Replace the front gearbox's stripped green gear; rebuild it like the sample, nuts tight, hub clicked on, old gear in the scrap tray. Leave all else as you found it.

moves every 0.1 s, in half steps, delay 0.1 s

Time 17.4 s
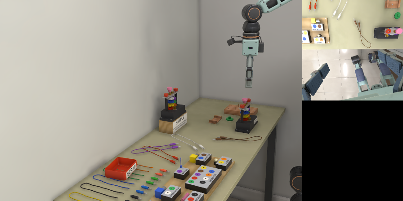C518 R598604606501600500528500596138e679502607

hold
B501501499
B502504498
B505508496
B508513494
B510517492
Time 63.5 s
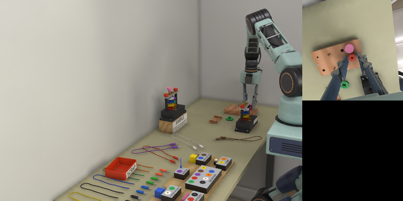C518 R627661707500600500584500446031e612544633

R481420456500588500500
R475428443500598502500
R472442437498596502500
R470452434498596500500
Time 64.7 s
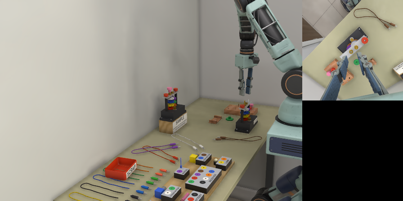C518 R609631666500600501411501455031e588517592

R478536450496562499500
R488546474496540499500
R495544491498520500500
R498534498500506500482
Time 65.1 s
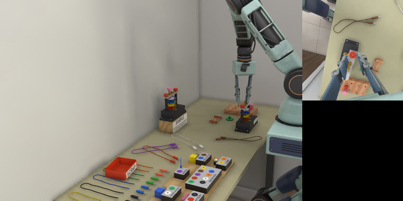C518 R604638654500600500400500502031e581519585

R500518500
hold
hold
hold
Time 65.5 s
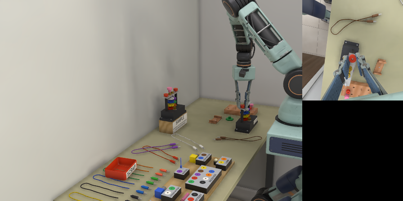C518 R604642654500600500400500505021e579520587

hold
R500500500
hold
hold
R500500500500454500500
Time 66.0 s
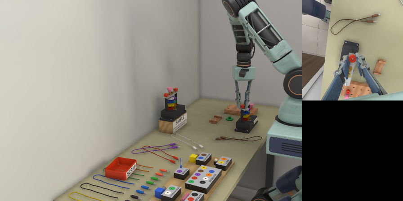C518 R604642654500600500400500505021e579520587

R500500500500410500500
R500500500500396500500
R500500500500392500500
R500500500500394500500
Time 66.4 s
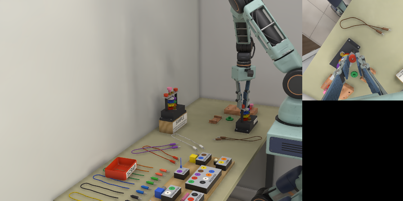C518 R604642654500600500412500453021e586517588

R500500500500392500500
R500500500500392500500
R500500500502396500500
R500500500502392500500
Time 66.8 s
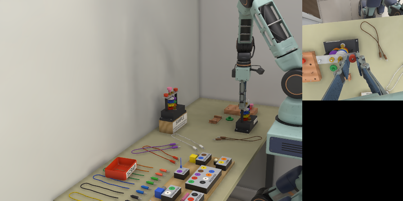C518 R604642654500600500473500404021e594513590

R500500500502392500500
R500500500502392500500
R500500500500394500500
R500500502500392500500
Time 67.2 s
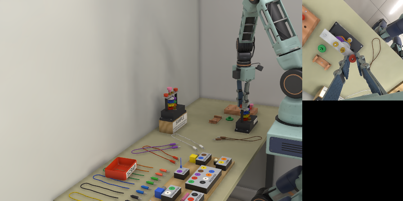C518 R604642654500600500551500414021e602511591

R500500502502394500500
R500500502502396500500
R500500502500394500500
R500500502500392500500
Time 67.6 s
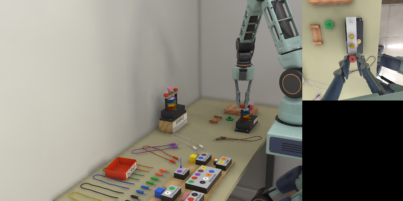C518 R604642654500600500598500479021e607509592

R500500502502392500500
R500500502502394500500
R500500502500394500500
R500500502500394498500
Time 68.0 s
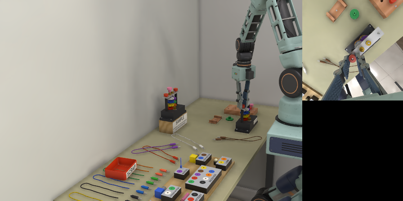C518 R604642654500600500582500557021e613509594

R500500502502392498500
R500500502502392500500
R500500502502392500500
R500500502502394500500
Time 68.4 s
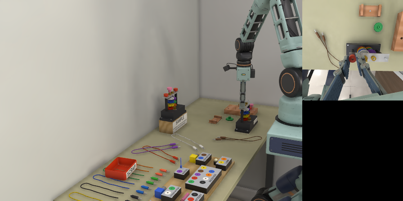C518 R604642654500600499515501599021e617509595

R500500502502394500500
R500500500502396500500
R500500500502396500500
R500500500502392500500
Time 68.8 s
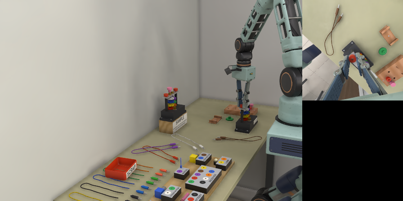C518 R604642654500600499440501580021e621509596

R500500500502392500500
R500500500502392500500
R500500500500400500500
R500500500500438500500
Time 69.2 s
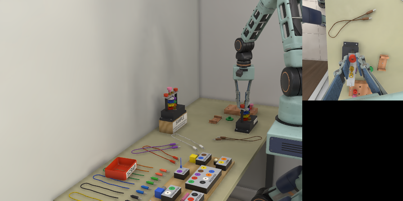C518 R604642654500600500400500510021e626509597

hold
hold
R500500500500500500500
R500500500500502500510
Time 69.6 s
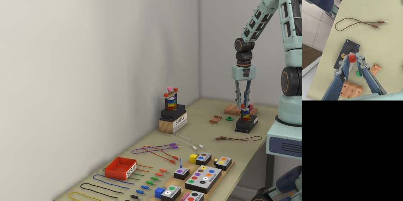C518 R604642654500600500402500483021e628509597

R500500500500518500500
R500500500500540500500
R500500500500568500500
R500500500500594500500
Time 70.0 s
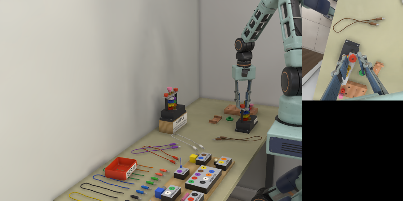C518 R604642654500600500400500497031e627509597

R498500500500604500500
R500500500500606500500
R500500500500608500500
R500500500500606500500
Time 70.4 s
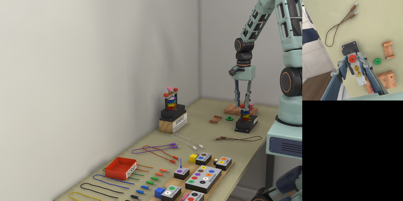C518 R604642654500600500425500566031e622509596

R500500500500608500500
R500500500500608502500
R500500500500604502500
R500500500500604500500
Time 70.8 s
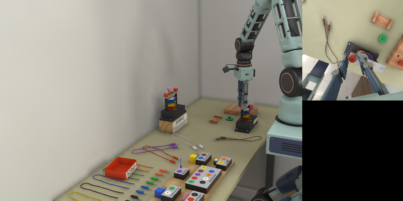C518 R604642654500600500497500600031e618508595

R500500500500608500500
R500500500500606500500
R500500500500608500500
R500500500500606500500
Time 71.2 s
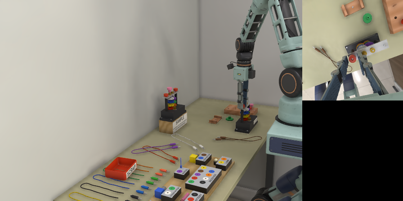C518 R604642654500600500570500571031e614509594

R500500500500608502500
R500500500500606502500
R500500500498606500500
R500500500498604500500
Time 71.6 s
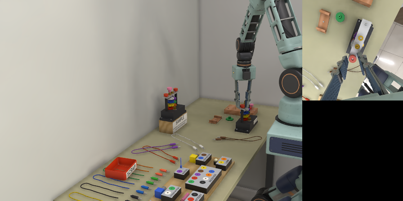C518 R604642654500600500600500498031e609509592

R500500500500608500500
R500500500500608500500
R500500500500608500500
R500500500500604500500
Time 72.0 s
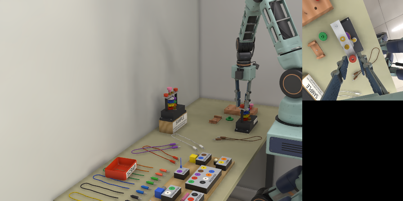C518 R604642654500600500567500426031e604510591

R500500498500606502500
R500502500500606500500
R500500500500606500500
R500500500500606500500
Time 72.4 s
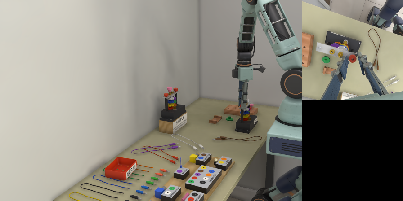C518 R604642654500600500493500400031e597512590

R500500500500604500500
R500502500500606500500e455520492
R500500500500608500500
R500500500500604500494
